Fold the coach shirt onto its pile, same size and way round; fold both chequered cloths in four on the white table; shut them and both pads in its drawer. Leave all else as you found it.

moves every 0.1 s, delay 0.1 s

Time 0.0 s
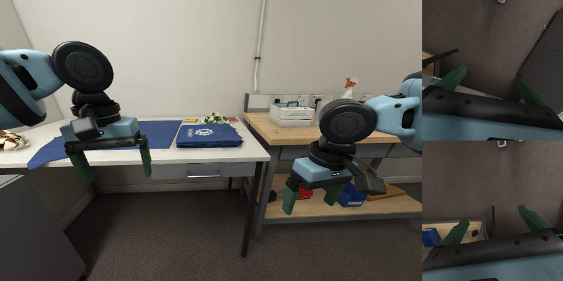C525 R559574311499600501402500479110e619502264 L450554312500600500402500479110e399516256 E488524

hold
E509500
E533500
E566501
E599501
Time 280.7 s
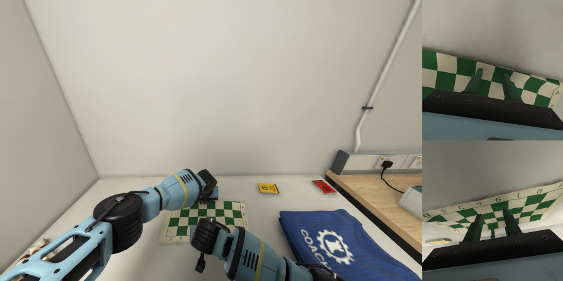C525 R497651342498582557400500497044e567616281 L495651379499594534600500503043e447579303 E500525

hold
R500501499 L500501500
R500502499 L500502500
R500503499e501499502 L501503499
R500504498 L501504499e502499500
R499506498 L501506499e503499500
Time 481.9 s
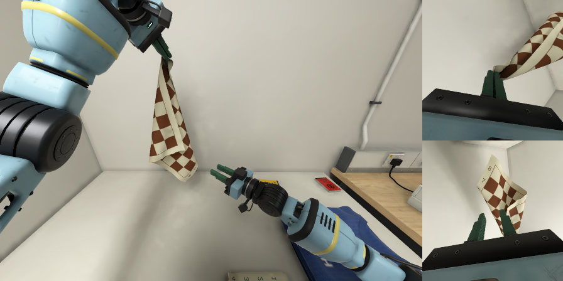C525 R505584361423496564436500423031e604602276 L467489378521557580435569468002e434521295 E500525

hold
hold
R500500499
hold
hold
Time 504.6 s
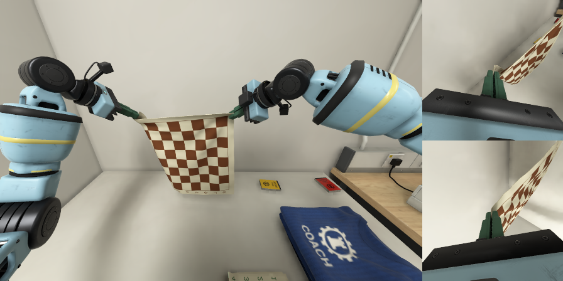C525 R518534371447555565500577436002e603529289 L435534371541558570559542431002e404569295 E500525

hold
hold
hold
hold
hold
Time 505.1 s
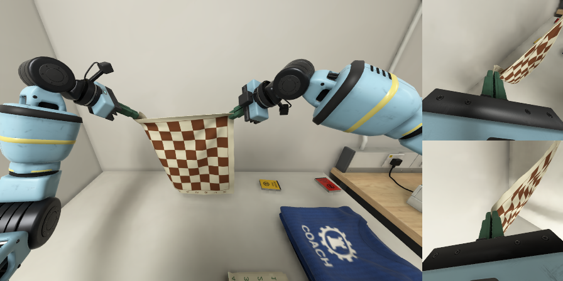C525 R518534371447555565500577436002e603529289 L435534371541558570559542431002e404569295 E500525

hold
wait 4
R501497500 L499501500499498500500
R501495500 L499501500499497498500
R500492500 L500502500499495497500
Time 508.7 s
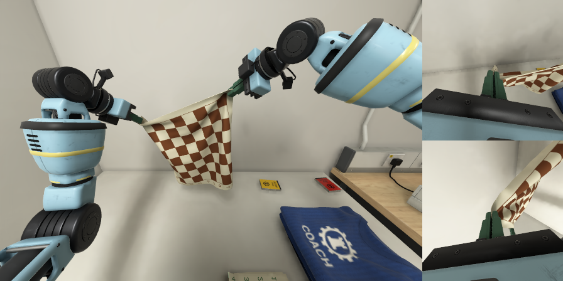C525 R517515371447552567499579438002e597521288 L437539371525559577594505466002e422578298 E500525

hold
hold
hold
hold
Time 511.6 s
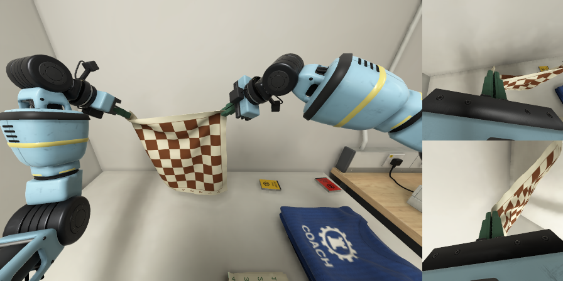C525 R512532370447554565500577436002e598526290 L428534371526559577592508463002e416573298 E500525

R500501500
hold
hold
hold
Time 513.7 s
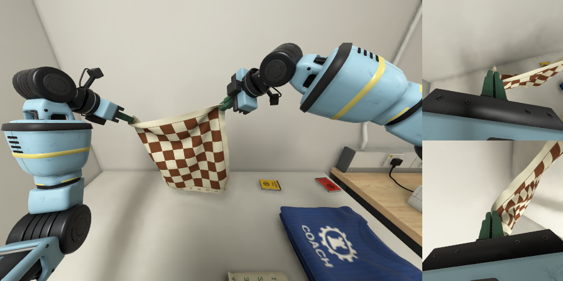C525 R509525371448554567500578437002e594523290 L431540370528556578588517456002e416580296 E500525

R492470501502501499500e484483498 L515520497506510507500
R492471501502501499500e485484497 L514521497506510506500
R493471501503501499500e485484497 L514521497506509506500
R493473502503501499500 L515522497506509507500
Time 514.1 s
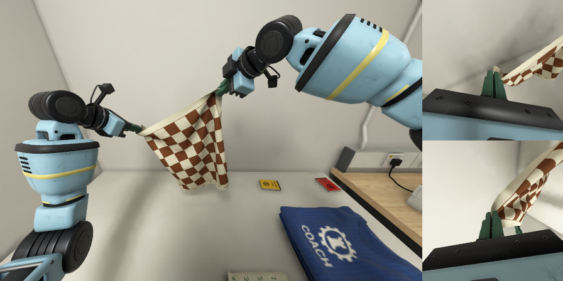C525 R506513372450552569500580440002e587516290 L437549369534552578579529446002e417590292 E500525

R492473502 L519517497507509507500
R491478501502501500500 L523514497506508506500
R490482501503501500500 L526513497507507506500
R490483501 L527511497507507506500
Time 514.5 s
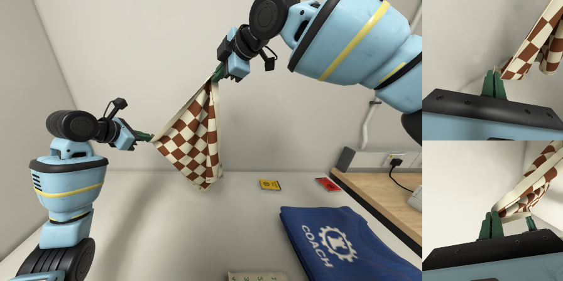C525 R502503372451550571500582442002e580512289 L447556367539547579569542441002e419598288 E500525

R490483501502501499500 L527511497507506505500
R488483501502501499500 L527511496507506505500e504514491
R488483501503501499500 L527512496507507506500
R489483501 L527511496507507506500
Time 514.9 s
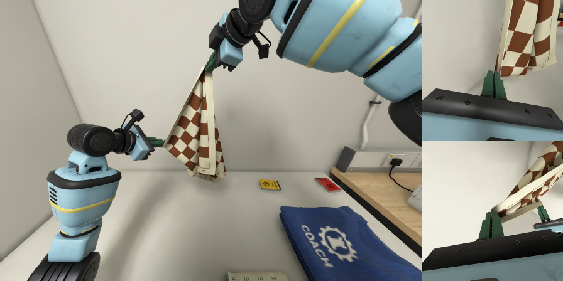C525 R498496373452549573500583445002e573508288 L458560366543542580560554440002e421604285 E500525

R492485501502501500500 L525510497507506505500
R493487501502501500500 L520508497506505504500
R494489501 L516507498504504503500
R496491500502500500500 L510505499502503502500
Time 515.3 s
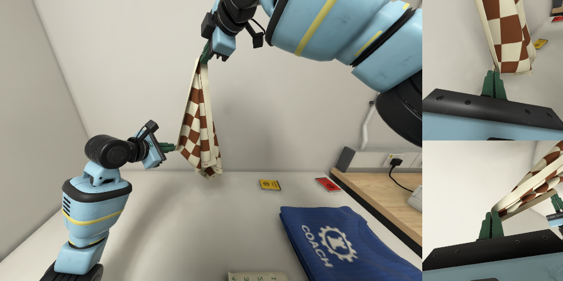C525 R494491373453548574500584446002e567507287 L467563365546538580553562441002e423607283 E500525

R498494500 L505505499
hold
hold
hold
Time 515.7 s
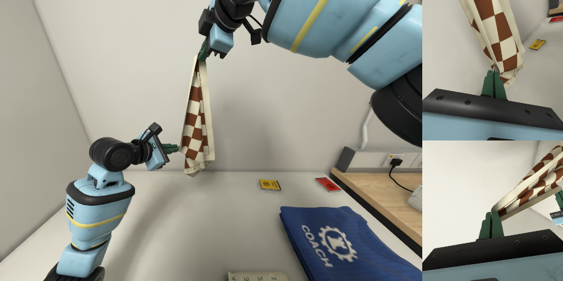C525 R494490373454547575501585447002e565506287 L469564364547536580551563441002e424608282 E500525

hold
hold
hold
hold
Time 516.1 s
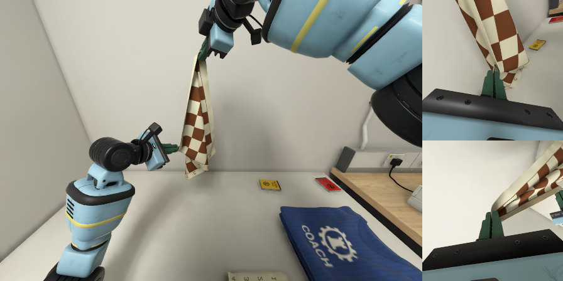C525 R494490373454547575501585447002e565506287 L469564364547536580551563441002e424608282 E500525

hold
hold
hold
hold
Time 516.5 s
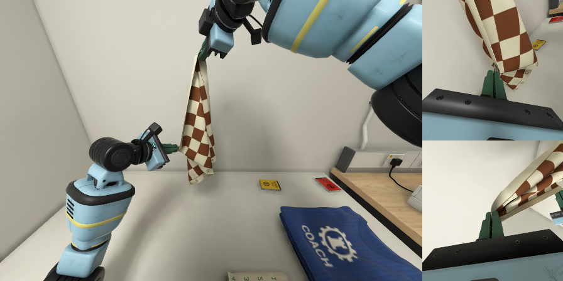C525 R494490373454547575501585447002e565506287 L469564364547536580551563441002e424608282 E500525

hold
hold
hold
hold
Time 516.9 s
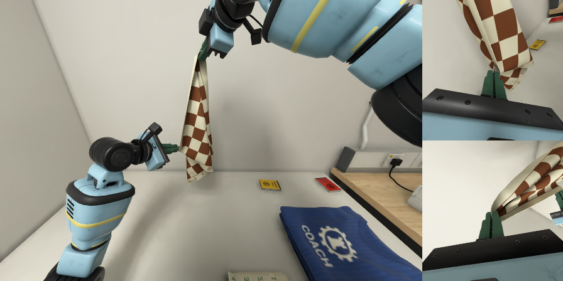C525 R494490373454547575501585447002e565506287 L469564364547536580551563441002e424608282 E500525

hold
hold
hold
hold
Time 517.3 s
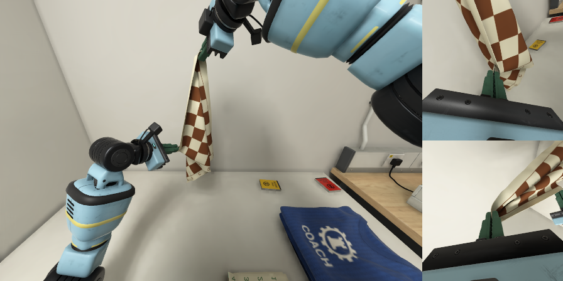C525 R494490373454547575501585447002e565506287 L469564364547536580551563441002e424608282 E500525

hold
hold
hold
hold
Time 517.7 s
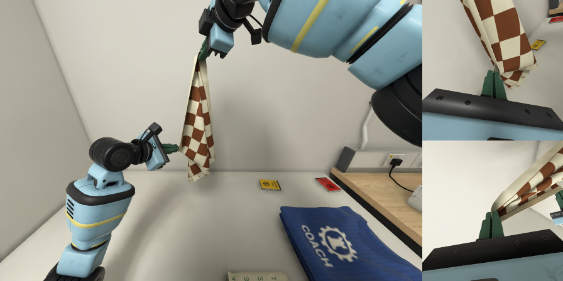C525 R494490373454547575501585447002e565506287 L469564364547536580551563441002e424608282 E500525

hold
hold
hold
hold
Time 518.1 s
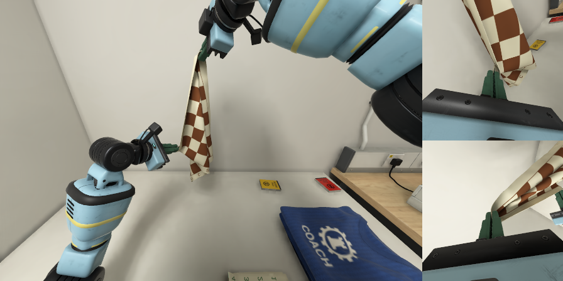C525 R494490373454547575501585447002e565506287 L469564364547536580551563441002e424608282 E500525

hold
hold
hold
hold
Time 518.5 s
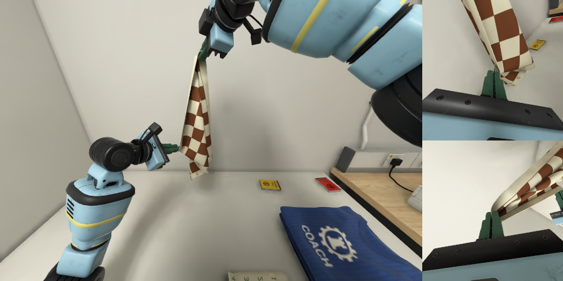C525 R494490373454547575501585447002e565506287 L469564364547536580551563441002e424608282 E500525

hold
hold
hold
hold
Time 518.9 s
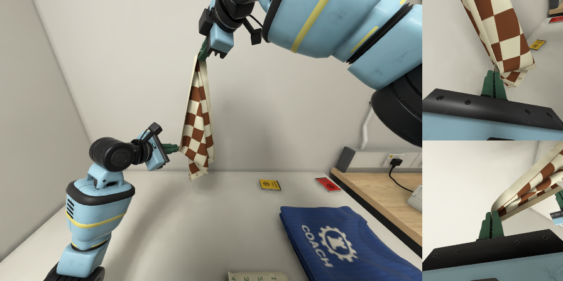C525 R494490373454547575501585447002e565506287 L469564364547536580551563441002e424608282 E500525

hold
hold
hold
hold
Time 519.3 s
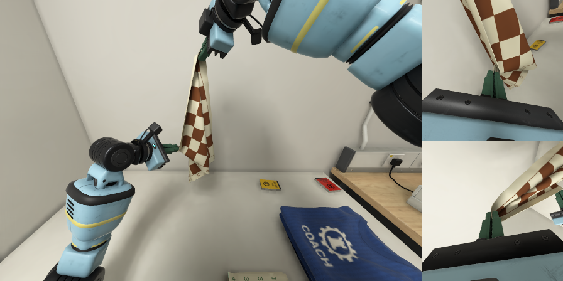C525 R494490373454547575501585447002e565506287 L469564364547536580551563441002e424608282 E500525

hold
hold
hold
hold
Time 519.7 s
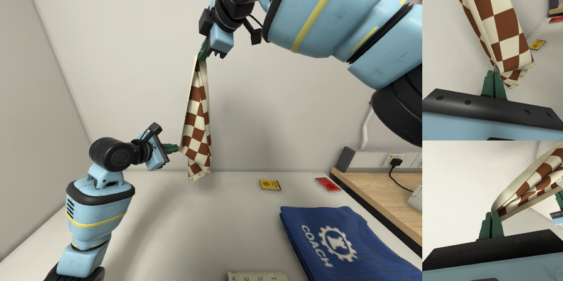C525 R494490373454547575501585447002e565506287 L469564364547536580551563441002e424608282 E500525

hold
hold
hold
hold
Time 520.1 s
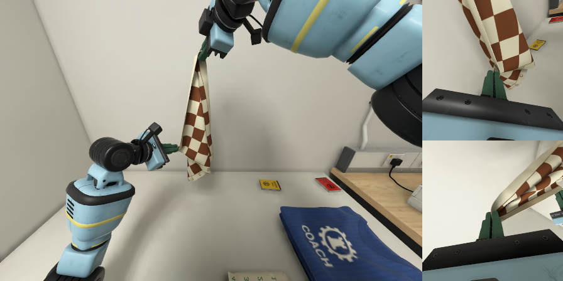C525 R494490373454547575501585447002e565506287 L469564364547536580551563441002e424608282 E500525

hold
hold
hold
hold
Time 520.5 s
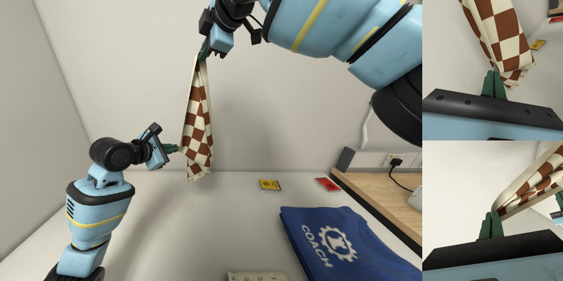C525 R494490373454547575501585447002e565506287 L469564364547536580551563441002e424608282 E500525

hold
hold
hold
hold
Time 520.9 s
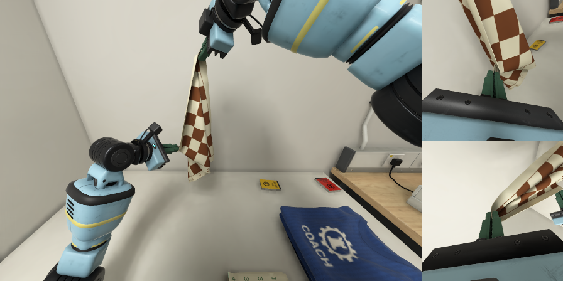C525 R494490373454547575501585447002e565506287 L469564364547536580551563441002e424608282 E500525

hold
hold
hold
L500503501499500501510
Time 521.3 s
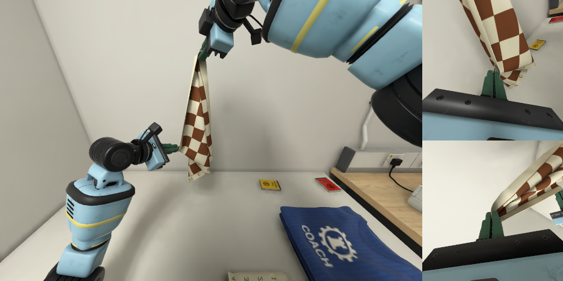C525 R494490373454547575501585447002e565506287 L469564364547536580551563441002e424608282 E500525

L501502501499500501520
L503500500
L504496499500500501514
L502495498
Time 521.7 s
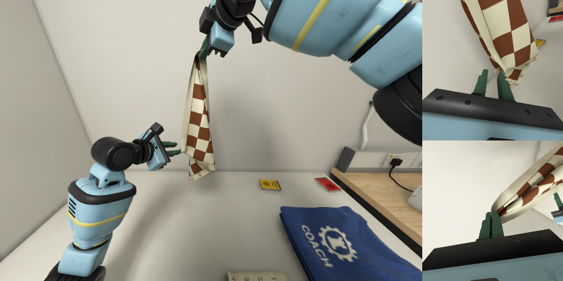C525 R494489373453546575500585447002e565506287 L470564364547537580550563441035e425608283 E500525

L499495495
L493494489
L488495485
L486496484
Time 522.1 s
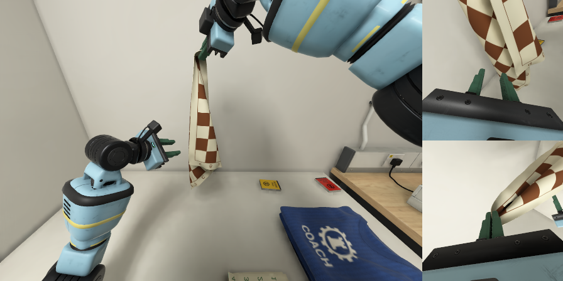C525 R494489373453547575500585447002e565506287 L467561360547537580550563441035e423608282 E500525

L487496484
L489498488503501503500
L493501492506503507500
L496503495508505510500
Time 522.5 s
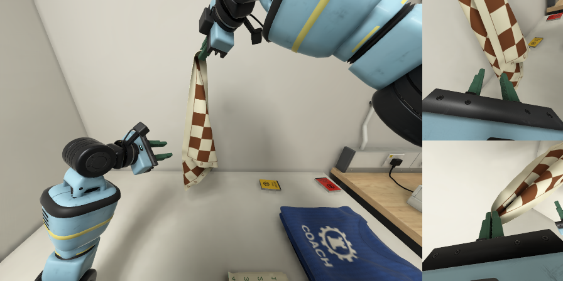C525 R494489373453547575500585447002e565506287 L463561355547536581548567443035e420609281 E500525

L498504498510506513500e482502492
L499505499511506514500e482502491
L499505499511506514500e483502491
L499505499511506513500
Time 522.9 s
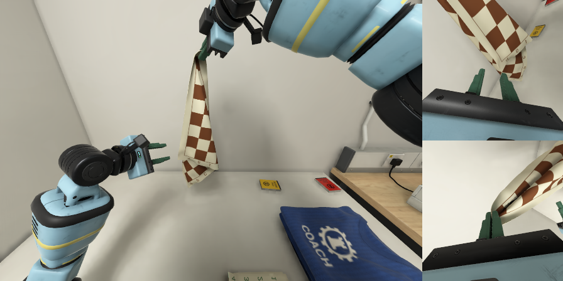C525 R494489373453547575500585447002e565506287 L462563354547532582526584452035e412610276 E500525

L499506499511506513500
L499505499511507513500
L499505499511507514500
L499505499511506514500
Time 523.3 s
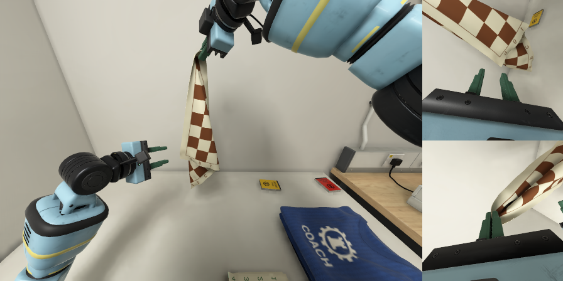C525 R494489373453547575500585447002e565506287 L462565354549529583507593463035e407611273 E500525

L499505498511506513500
L500506498511506513500
L500506499512506514500
L499505499512506514500
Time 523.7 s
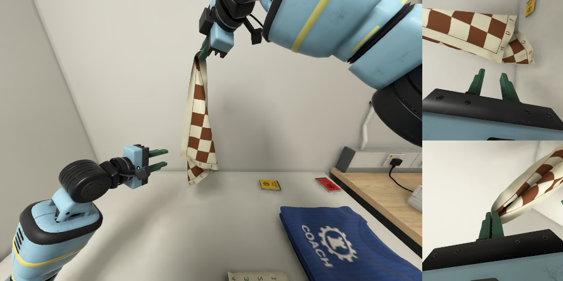C525 R494489373453547575500585447002e565506287 L462567353550524583485597480035e401611269 E500525

L499505499511506513500
L499506498511507513500
L499505499511506513500
L499505499511506513500
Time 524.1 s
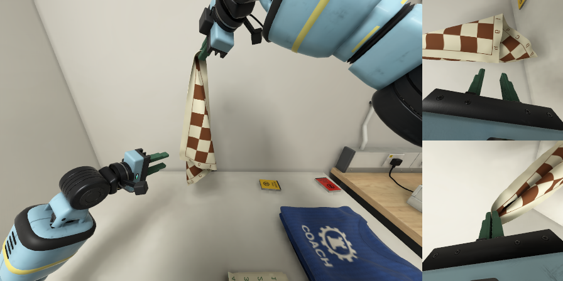C525 R494489373453547575500585447002e565506287 L461569353554521582465594499035e394610265 E500525

L500506499511506514500
L500506498511505513500
L500505498512505513500
L500504499513504513500
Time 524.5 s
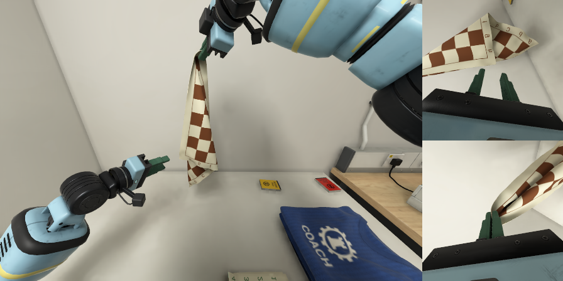C525 R494489373453547575500585447002e565506287 L461572352556518581448583518035e389608262 E500525

L500503500513503512500
L501503500514503512500
L501504499514503512500
L501504499513503512500
